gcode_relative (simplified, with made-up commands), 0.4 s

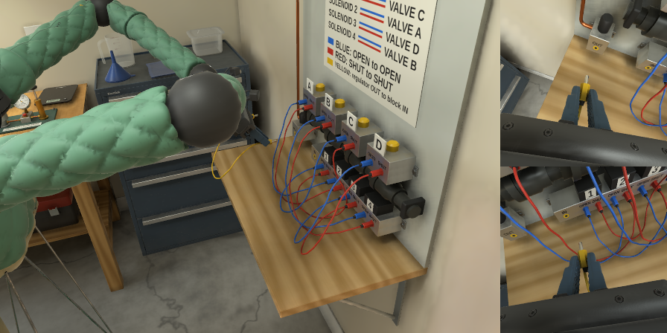R 824 92 165, 63 -10 -77, -14 -99 1, 13. L 825 274 165, 64 9 -77, 14 -99 0, 13. Base. Camera 519 -927 757, 20 82 -54, 96 -28 -7

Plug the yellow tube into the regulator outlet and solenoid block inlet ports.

T1 G91 G1 X59.9 Y10.9 Z-67.6 A-0.1 B-0.1 C5.5 S0.3
T2 G91 G1 X60.0 Y1.8 Z-66.9 A0.1 B-0.1 C-5.6 S0.3
M100 (base) 0.1 0.0 0.0
